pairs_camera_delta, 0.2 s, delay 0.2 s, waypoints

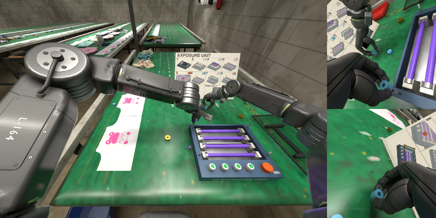R 263 -14 666, 0 74 67, -64 -51 57, 10, tips 13 28 104, 20 52 105, 5 49 105, -8 33 51, -17 33 46. L 144 49 495, 0 74 67, -64 52 -57, 10, tips 13 -27 104, 20 -50 106, 6 -50 105, -9 -36 47, -18 -35 42. Base. Head 0 42. Camera 471, 0 -74 -67

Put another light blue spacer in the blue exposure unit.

R: position x=+19 y=-47 z=-72 rotation rx=+0.1 ry=-0.6 rz=-0.1 grip=-10 thumb thumb_x=+1 thumb_y=+11 thumb_z=-3 index index_x=-1 index_y=-4 index_z=-1 middle middle_x=+1 middle_y=-5 middle_z=-2 ring ring_x=+0 ring_y=+0 ring_z=-3 little little_x=+0 little_y=+1 little_z=-2 | L: position x=+0 y=+7 z=+6 rotation rx=+0.2 ry=-0.1 rz=+0.1 grip=-10 thumb thumb_x=+0 thumb_y=-12 thumb_z=-4 index index_x=-1 index_y=+8 index_z=-4 middle middle_x=-1 middle_y=+6 middle_z=-2 ring ring_x=+0 ring_y=+1 ring_z=+1 little little_x=+1 little_y=+1 little_z=+1 | base forward=+0 left=+0 turn_left=+0.0 | head pan=-0.1 tilt=+0.0
